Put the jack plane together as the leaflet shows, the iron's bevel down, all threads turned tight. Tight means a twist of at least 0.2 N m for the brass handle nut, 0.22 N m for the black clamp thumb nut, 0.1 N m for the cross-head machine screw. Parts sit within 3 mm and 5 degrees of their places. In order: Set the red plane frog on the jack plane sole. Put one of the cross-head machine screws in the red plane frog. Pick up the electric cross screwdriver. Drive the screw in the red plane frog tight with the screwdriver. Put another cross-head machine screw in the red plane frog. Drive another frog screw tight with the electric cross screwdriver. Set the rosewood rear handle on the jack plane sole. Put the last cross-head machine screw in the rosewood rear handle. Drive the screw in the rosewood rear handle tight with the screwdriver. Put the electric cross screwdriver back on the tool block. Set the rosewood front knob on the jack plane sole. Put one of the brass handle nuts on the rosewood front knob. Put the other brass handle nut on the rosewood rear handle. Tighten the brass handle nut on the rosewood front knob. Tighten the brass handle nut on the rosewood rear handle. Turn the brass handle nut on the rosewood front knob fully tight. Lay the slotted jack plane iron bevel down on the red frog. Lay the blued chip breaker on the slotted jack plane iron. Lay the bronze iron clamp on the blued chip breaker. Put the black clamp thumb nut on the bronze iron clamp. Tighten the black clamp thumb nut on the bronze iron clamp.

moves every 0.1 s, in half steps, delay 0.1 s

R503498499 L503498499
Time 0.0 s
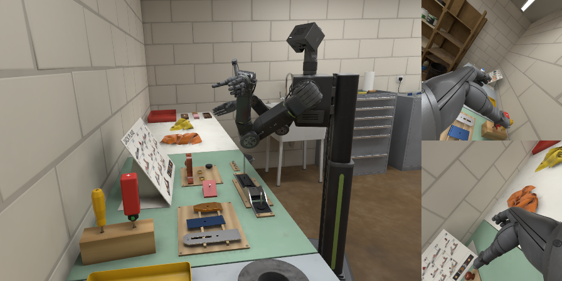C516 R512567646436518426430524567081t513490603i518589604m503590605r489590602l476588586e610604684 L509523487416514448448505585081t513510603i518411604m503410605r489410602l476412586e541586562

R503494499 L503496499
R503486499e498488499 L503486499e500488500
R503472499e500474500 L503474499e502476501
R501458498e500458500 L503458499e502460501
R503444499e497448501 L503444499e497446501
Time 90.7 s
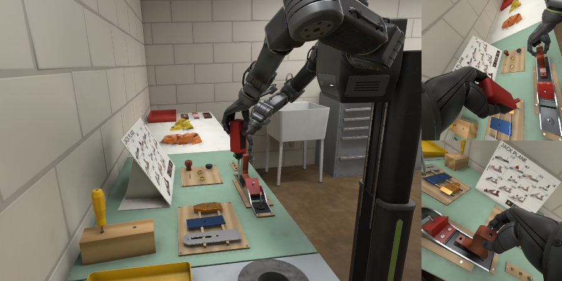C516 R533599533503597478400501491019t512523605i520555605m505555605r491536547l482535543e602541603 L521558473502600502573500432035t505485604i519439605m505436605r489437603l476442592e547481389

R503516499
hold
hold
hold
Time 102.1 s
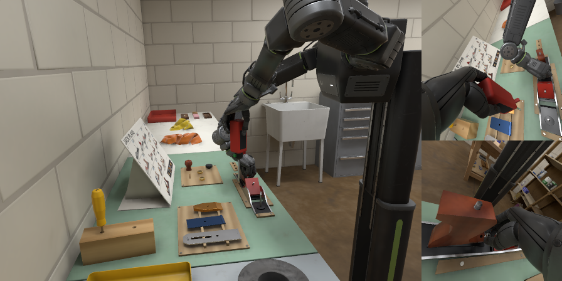C516 R534618518503600508591500459005t513531604i520548605m505548605r492534553l482533548e550529563 L521558473502600502573500432035t506485604i519439605m506437605r490437602l476442592e548481389

hold
hold
Rt501503500r500501499
hold
hold
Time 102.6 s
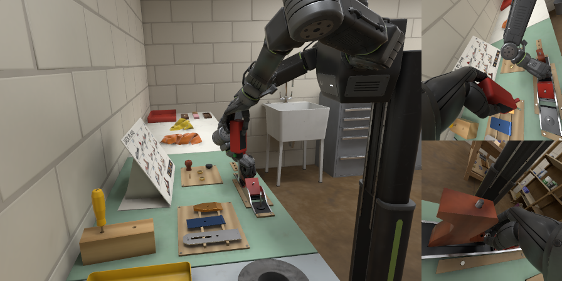C516 R534619518503600508591501459005t513531605i520548605m505548605r492534553l482533548e550529563 L521558473502600502573500432035t505485604i519439605m506437605r490437602l476442592e548481389

hold
hold
hold
Rt500502499
R503500502
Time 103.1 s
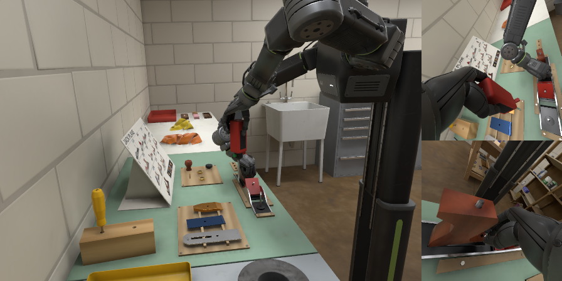C516 R534618518503600508591501459005t513531605i520548605m505548605r492535552l482533548e550529563 L521558473502600502573500432035t505485604i519439605m506437605r490437602l476442592e548481389

Rt500501499i499499500r500500501
Rt500502499 Lt511457481m498515496r501505500
R502498501i499498500
R502498501t500503499
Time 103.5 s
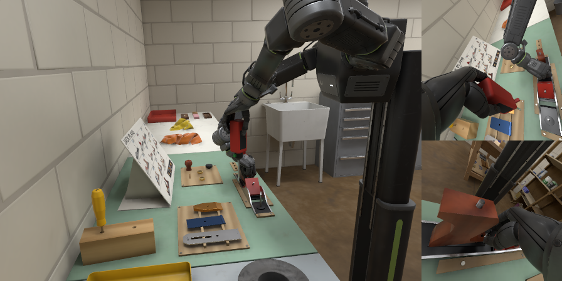C516 R534619518503600508591501459005t513531604i520548605m505548605r492534553l482533548e550529563 L521558473502600502573500432035t507485604i519439605m505437605r490437603l476442592e548481389

Rr500500499 Lr500506499
hold
hold
Lt507456480r501506499
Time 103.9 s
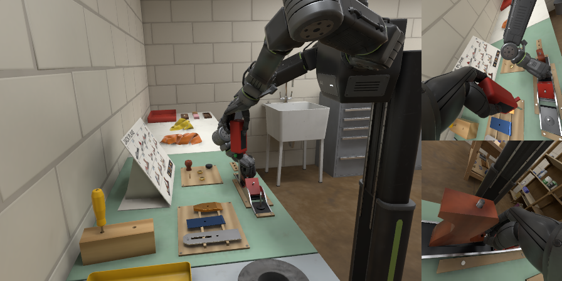C516 R534619518503600508591501459005t513531604i520548606m505548605r492534552l482533548e550529563 L521558473502600502573500432035t508486604i518438605m504437606r490439603l476442592e548481389

hold
hold
hold
R503500502
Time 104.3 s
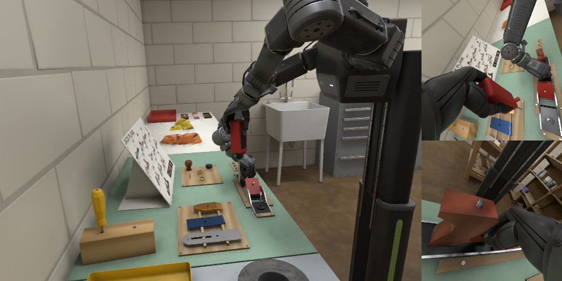C516 R534619518503600508591501459005t513531604i520548606m505548605r492534552l482533548e550529563 L521558473502600502573500432035t508486604i518438605m504437606r490438603l476442592e548481389

R503502502 Lt506456480
R502506504
R502510504498500499500
R502512504
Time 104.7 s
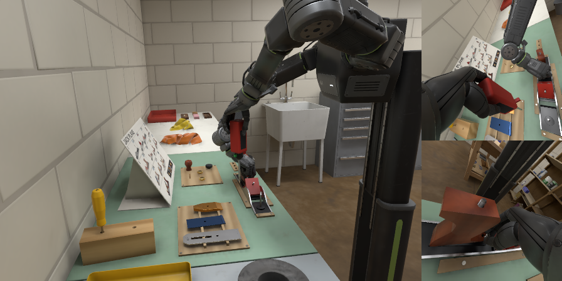C516 R534619519503600508591500459005t513531604i520548606m505548605r492534552l482533548e550530563 L521558473502600502573500432035t505485604i518439605m504437606r490438603l476442592e548481389

R503512502
R502510501
R502508501
R502508501
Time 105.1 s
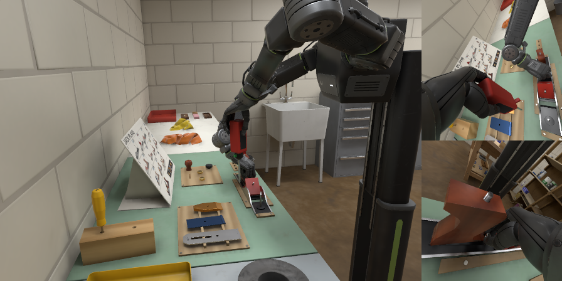C516 R534621519504600508591500459005t513531604i520548606m505548605r492534552l482533548e551531562 L521558473502600502573500432035t505485603i518439605m504437606r490438603l476442592e548481389

hold
hold
hold
hold
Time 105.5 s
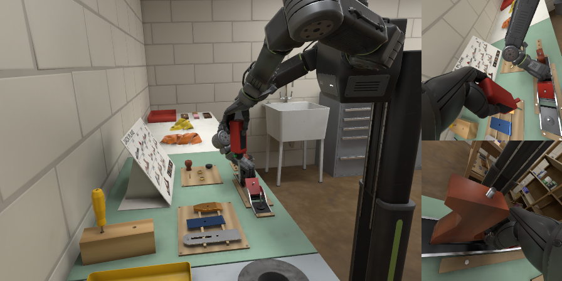C516 R534622519504600508591500459001t513533604i519546605m505547605r492534552l482533548e551532561 L521558473502600502573500432035t505485603i518439605m504437606r490438603l476442592e548481389

hold
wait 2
R502496501
R502494501
R503492499
